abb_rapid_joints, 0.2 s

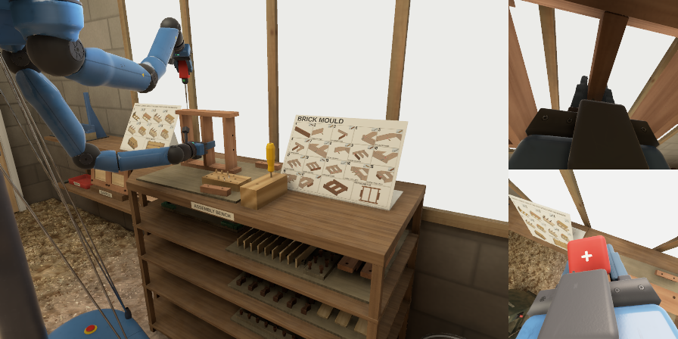R joints -36 72 59 6 -86 -5, 695 261 458, 51 51 -70, 69 -72 -2, 46. L joints -19 14 76 -90 -33 -90, 715 132 123, 97 26 0, -26 97 0, 22. Torso joints 642. Base. Camera -122 -1107 455, 63 71 -30, 74 -67 -3
T_ROB_R: MoveAbsJ [-36.0,72.4,59.2,6.3,-85.9,-5.4], vmax, fine, tool0;
T_ROB_R: g_MoveTo 46.1;
T_ROB_L: MoveAbsJ [-18.5,14.2,75.5,-90.4,-33.3,-89.5], vmax, fine, tool0;
T_ROB_L: g_MoveTo 22.1;
Set_torso [641.6];
Set_base [0.0,0.0,0.0];

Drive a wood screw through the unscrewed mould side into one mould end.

T_ROB_R: MoveAbsJ [-36.1,72.2,59.6,6.3,-86.1,-5.4], vmax, fine, tool0;
T_ROB_R: g_MoveTo 36.5;
T_ROB_L: MoveAbsJ [-18.5,14.0,75.7,-90.6,-33.3,-89.6], vmax, fine, tool0;
T_ROB_L: g_MoveTo 0.0;
Set_base [-0.1,0.0,0.0];
